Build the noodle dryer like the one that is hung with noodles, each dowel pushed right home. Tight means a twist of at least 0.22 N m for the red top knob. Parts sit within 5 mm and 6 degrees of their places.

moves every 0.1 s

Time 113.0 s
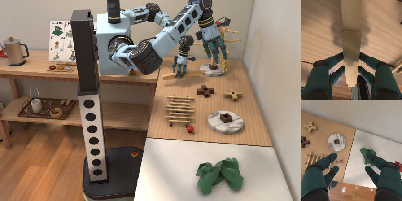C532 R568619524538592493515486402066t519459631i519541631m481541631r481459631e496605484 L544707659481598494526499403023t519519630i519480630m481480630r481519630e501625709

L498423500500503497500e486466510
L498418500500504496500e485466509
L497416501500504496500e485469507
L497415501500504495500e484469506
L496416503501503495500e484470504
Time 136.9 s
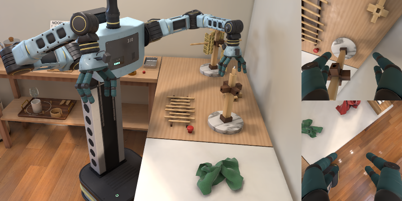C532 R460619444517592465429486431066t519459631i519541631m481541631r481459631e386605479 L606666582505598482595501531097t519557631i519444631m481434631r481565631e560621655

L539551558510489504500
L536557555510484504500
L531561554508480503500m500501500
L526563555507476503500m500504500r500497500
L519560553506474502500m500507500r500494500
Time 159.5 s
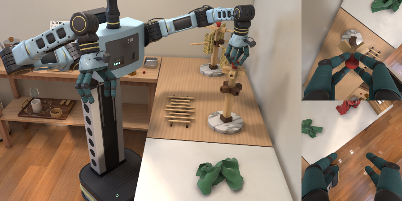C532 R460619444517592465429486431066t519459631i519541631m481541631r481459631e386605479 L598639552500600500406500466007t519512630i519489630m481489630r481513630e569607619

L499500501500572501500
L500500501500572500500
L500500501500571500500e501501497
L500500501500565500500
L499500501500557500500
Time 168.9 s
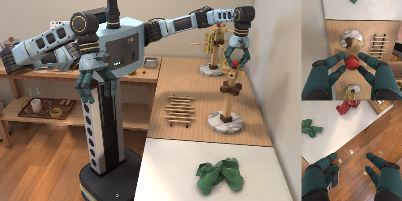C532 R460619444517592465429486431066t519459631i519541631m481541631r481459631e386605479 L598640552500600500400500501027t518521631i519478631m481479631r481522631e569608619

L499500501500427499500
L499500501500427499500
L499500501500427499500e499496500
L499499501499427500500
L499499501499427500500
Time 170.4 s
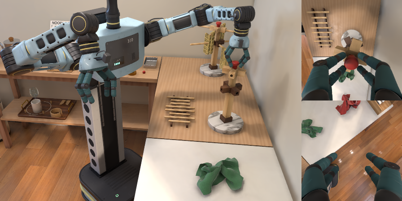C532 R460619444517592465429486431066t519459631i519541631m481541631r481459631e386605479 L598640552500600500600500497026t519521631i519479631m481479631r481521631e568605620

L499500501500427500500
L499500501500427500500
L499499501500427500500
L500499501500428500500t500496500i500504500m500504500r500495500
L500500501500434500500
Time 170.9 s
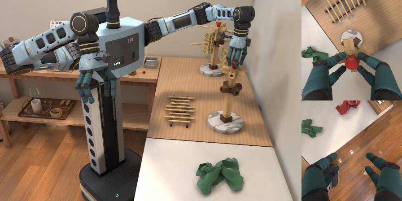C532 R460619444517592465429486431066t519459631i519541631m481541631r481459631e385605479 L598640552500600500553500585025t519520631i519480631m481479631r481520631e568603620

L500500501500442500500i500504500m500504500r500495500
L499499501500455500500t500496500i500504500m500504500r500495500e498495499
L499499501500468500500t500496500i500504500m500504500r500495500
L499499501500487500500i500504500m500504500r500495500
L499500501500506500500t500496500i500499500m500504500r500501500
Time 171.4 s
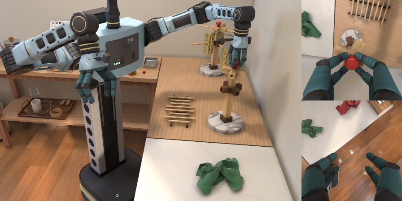C532 R460619444517592465429486431066t519459631i519541631m481541631r481459631e385605479 L598640552500600500495500600014t519515631i519485631m481485631r481514631e567601620

L499500501500525500500t500499500i500502499m500501499r500498499
L499500501500540500500t500497499i500507498m500506498r500493497
L500500501500553500500t500497498i500510496m500507497r500489496
L500500501500563500500i500509497r500491497
L499500501500569500500t500497499
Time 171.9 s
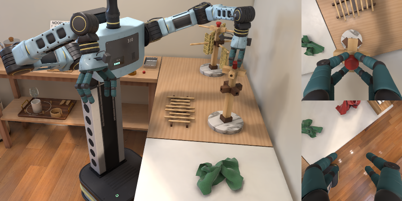C532 R460619444517592465429486431066t519459631i519541631m481541631r481459631e386605479 L598640552500600501549500587010t519513630i519487630m481487630r481512631e568603620

L499499501500572500500i500507498m500505498
L499499501500573500500e500502500
L499500501500574500500
L499500501500574500500
L499500501500574500500
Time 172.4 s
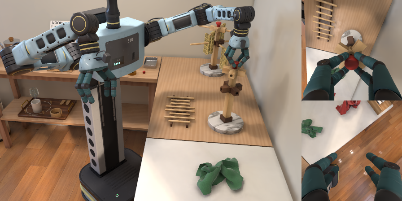C532 R460619444517592465429486431066t519459631i519541631m481541631r481459631e386605479 L598640552500600500600500503010t519513630i519486631m481487630r481512631e568604620

L499500501500573500500
L499500501500573500500
L499500501500573500500e500500499
L500500501500573500500
L500500501500573500500
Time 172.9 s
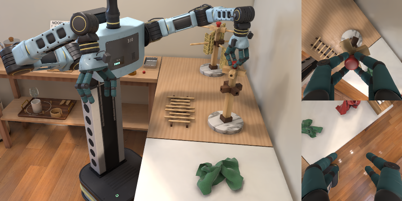C532 R460619444517592465429486431066t519459631i519541631m481541631r481459631e386605479 L598640552500600500553500415010t519513630i519486631m481487630r481512631e569605620

L500500501500573500500
L499500501500573500500
L499500501500573500500
L499500501500573500500
L500500501500574500500
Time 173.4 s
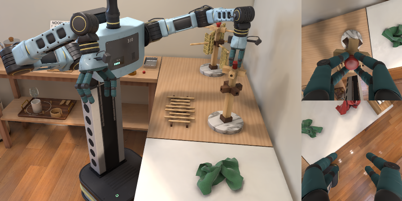C532 R460619444517592465429486431066t519459631i519541631m481541631r481459631e386605479 L598640552500600500454500411010t519513630i519486631m481487630r481512631e569607620

L500500501500574500500e500501499
L500500501500574500500
L499500501500573500500
L499500501500573500500
L499500501500573500500
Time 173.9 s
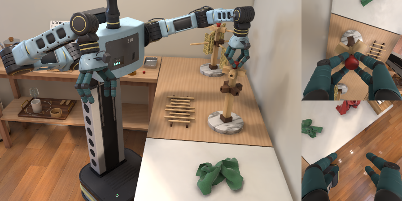C532 R460619444517592465429486431066t519459631i519541631m481541631r481459631e386605479 L598641552500600500400500496010t519513630i519486631m481487630r481512631e569608620

L500500501500572500500
L500500501500566500500
L499500501500558500500e500499499
L499500501500545500500
L499500501500533500500
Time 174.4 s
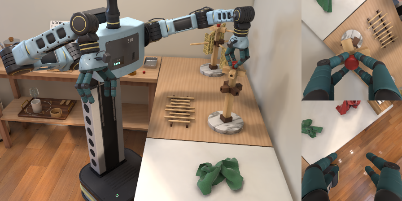C532 R460619444517592465429486431066t519459631i519541631m481541631r481459631e386605479 L598641552500600500434500575010t519513630i519486631m481487630r481512631e570609620

L499500501500520500500
hold
hold
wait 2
Lt499498499i501506498m501503499r501495498
L500500501500498500500t500499500i500502500m500501500r500498500
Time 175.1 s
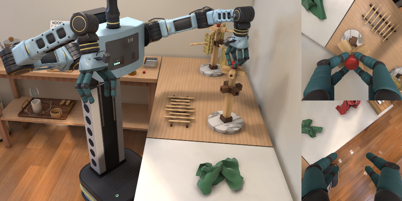C532 R460619444517592465429486431066t519459631i519541631m481541631r481459631e386605479 L598641552500600500448500586010t519513630i519486631m481487630r481512631e570609620

L500500501500492500500t500501500i500499500m500499500r500501500
L500500501500484500500t500503500i500497500m500497500r500503500
L499500501500472500500t500505500i500495500m500495500r500505500
L499500501500460500500t500507500i500493500m500493500r500508500
L499499501500447500500t500507500i500493500m500494500r500509500
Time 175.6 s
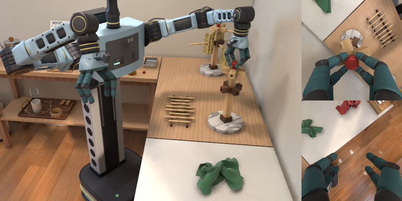C532 R460619444517592465429486431066t519459631i519541631m481541631r481459631e386605479 L598641552500600500427500568020t519518631i519482631m481483630r481517631e570609620

L499499501500437500500t500504500i500497500r500505500
L499499501500431500500t499501500r500502500e499496499
L499500501500428500500m500500501
L500499501500427500500m500500501r500499500
L500499501500427499500
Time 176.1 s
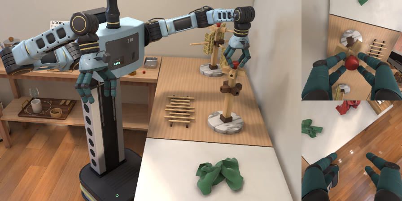C532 R460619444517592465429486431066t519459631i519541631m481541631r481459631e385605479 L598641552500600500402500480026t518521631i519479631m481479631r481522631e569608620

L499500501500427499500
L499500501500427499500
L499500501499427500500e499496500
L499499501499427500500
L499499501500427500500
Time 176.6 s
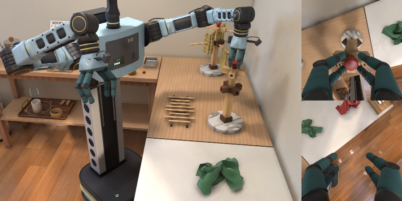C532 R460619444517592465429486431066t519459631i519541631m481541631r481459631e385605479 L598641552500600500467500405026t518521631i519479631m481479631r481521631e569607620

L499499501500427500500
L500500501500426500500
L500500501500426499500e499495498
L499500501500427500500
L499499501500427500500
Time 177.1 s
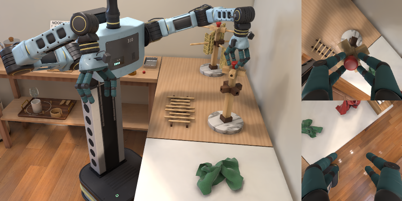C532 R460619444517592465429486431066t519459631i519541631m481541631r481459631e386605479 L598641552500600500566500424026t518521631i519479631m481479631r481521631e569605620

L499499501500427500500
L499499501500427500500
L499499501500427500500
L499500501500427500500e498495500
L500500501500427500500
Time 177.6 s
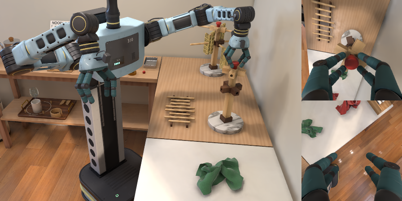C532 R460619444517592465429486431066t519459631i519541631m481541631r481459631e386605479 L598641552500600500598500518026t518521631i519479631m481479631r481521631e568604620

L499500501500427500500
L499499501500427500500
L499499501500428500500t500496501i500505500m500506500r500496500
L500499501500434500500
L500500501500442500500t500496500i500505500r500495500
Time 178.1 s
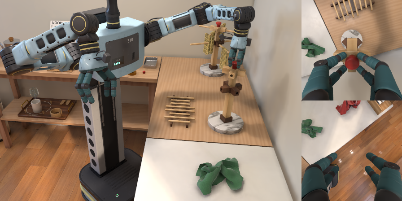C532 R460619444517592465429486431066t519459631i519541631m481541631r481459631e386605479 L598641552500600500536500593021t518519631i519482631m481482631r481519631e568603620

L499500501500455500500t500494500i500505500m500506500r500495500e498495499
L499500501500468500500t500494500i500505500m500506500r500496500
L499499501500487500500t501500500i500505500m500506500r500496500
L499499502500506500500t500498499i500502499m500504498r500498499
L499499502500525500500t500495497i500506497m500508496r500493497
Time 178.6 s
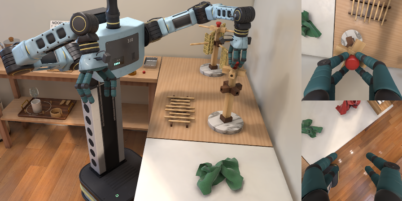C532 R460619444517592465429486431066t519459631i519541631m481541631r481459631e386605479 L598641552500600500497500600014t519516632i519486631m481487632r481515631e567602620

L499500501500540500500t500493497i500507497r500492497
L500499501499554500500t500494498
L499499501499564500500
L499499501500569500500t499496499
L499499501500572500500
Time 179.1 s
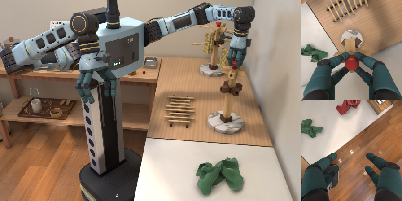C532 R460619444517592465429486431066t519459631i519541631m481541631r481459631e386605479 L598641552500600500565500576010t519513630i519487631m481488631r481513630e568603621

L499499501500573500500e501501497
L499499501500573500500
L499499501500573500500
L499499501500573500500
L499499501500573500500
